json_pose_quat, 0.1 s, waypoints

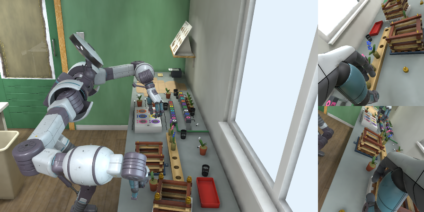R 485 -718 168, 0 0 -100, 29 96 0, 19, tips 25 31 133, 25 85 135, 9 54 93. L 569 -4 179, 1 -1 -100, -64 77 -1, 36, tips 21 -29 153, 34 -86 155, 9 -86 155. Base. Camera 507 -1596 976, 5 91 -42, 100 -4 3
{"right": {"position": [0.485, -0.718, 0.168], "rotation": [0.002, 0.144, 0.990, 0.001], "gripper": 0.019, "thumb": [0.025, 0.031, 0.133], "index": [0.025, 0.085, 0.135], "middle": [0.009, 0.054, 0.093]}, "left": {"position": [0.569, -0.004, 0.179], "rotation": [0.004, -0.338, 0.941, -0.006], "gripper": 0.036, "thumb": [0.021, -0.029, 0.153], "index": [0.034, -0.086, 0.155], "middle": [0.009, -0.086, 0.155]}, "base": [0.000, 0.000, 0.000]}

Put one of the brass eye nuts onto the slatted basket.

{"right": {"position": [0.470, -0.738, 0.150], "rotation": [-0.001, 0.101, 0.995, -0.002], "gripper": 0.020, "thumb": [0.024, 0.031, 0.133], "middle": [0.008, 0.054, 0.093]}, "left": {"position": [0.564, 0.115, 0.178], "rotation": [-0.001, -0.439, 0.898, -0.003], "thumb": [0.022, -0.030, 0.153], "index": [0.034, -0.087, 0.155]}}
